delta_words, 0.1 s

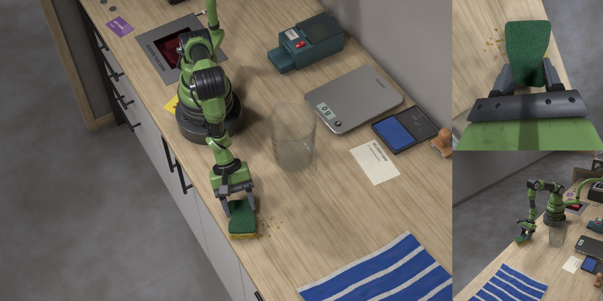R -122 1513 1028, 19 85 -49, -97 10 -21, 51. Camera 1542, -8 78 62, 99 10 0

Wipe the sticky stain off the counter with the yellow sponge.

R right 12 down 1 away 2 ccw 2 close 1
